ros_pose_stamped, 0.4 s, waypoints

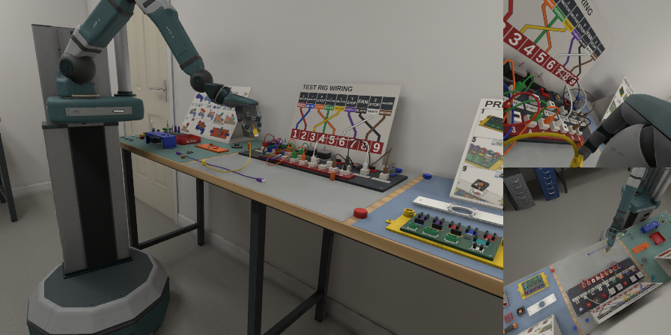R 480 473 138, 33 20 -92, 52 78 36, 4, tips 15 34 124, 16 60 126, 7 45 63. Base. Camera 1343 -95 297, -81 52 -27, 54 84 3
pose: {position: {x: 0.4797, y: 0.4730, z: 0.1378}, orientation: {x: 0.300, y: 0.934, z: 0.150, w: 0.127}}
gripper: {position: 0.0039}
thumb: {thumb_x: 0.0150, thumb_y: 0.0337, thumb_z: 0.1240}
index: {index_x: 0.0160, index_y: 0.0603, index_z: 0.1259}
middle: {middle_x: 0.0069, middle_y: 0.0450, middle_z: 0.0630}
base: {forward: 0.0000, left: 0.0000, turn_left: 0.000}

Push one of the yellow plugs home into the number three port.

pose: {position: {x: 0.4864, y: 0.5171, z: 0.1379}, orientation: {x: 0.436, y: 0.878, z: 0.193, w: -0.036}}
gripper: {position: 0.0000}
thumb: {thumb_x: 0.0159, thumb_y: 0.0413, thumb_z: 0.1218}
index: {index_x: 0.0174, index_y: 0.0516, index_z: 0.1227}
middle: {middle_x: 0.0069, middle_y: 0.0450, middle_z: 0.0629}
